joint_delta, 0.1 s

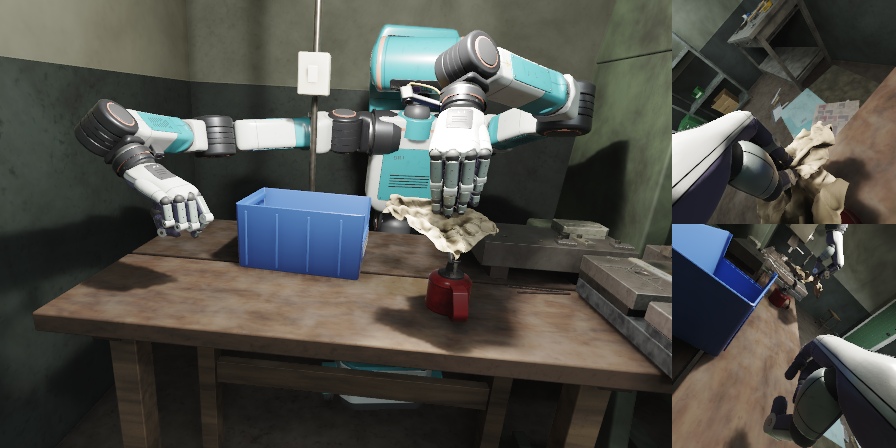R joints 88 74 -64 62 125 -88 -78, 554 -498 801, 6 13 -99, 40 90 14, 9, tips 18 28 104, 18 68 105, 7 36 87, -9 31 79, -18 32 70. L joints 119 7 -87 71 76 -75 45, 677 -106 906, -2 4 -100, -93 36 3, 0, tips 15 -39 123, 21 -52 120, 4 -49 124, -13 -48 119, -28 -50 106. Torso joints 170. Camera 1205 -301 1036, -95 9 -29, 7 100 5

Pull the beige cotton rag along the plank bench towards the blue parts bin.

R499500500500500501499500t500500501i500501501m500500500r500500499l500500501 L486468513460529533406501t503474487i499512495m501509495r500500500l500500500 T501
